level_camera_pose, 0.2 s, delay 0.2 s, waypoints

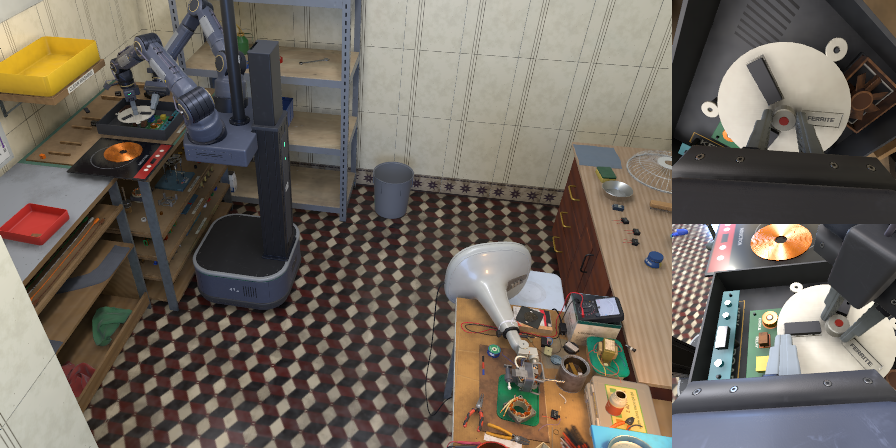R -843 1230 2433, -14 64 -75, -98 0 18, 0. L -924 1241 2416, 8 100 -2, -35 5 94, 29. Base. Camera 1316, 0 62 79, 100 -1 0
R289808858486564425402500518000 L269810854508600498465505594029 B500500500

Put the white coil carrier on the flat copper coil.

R289814859486564425402501519000 L269810854504600499462502593000
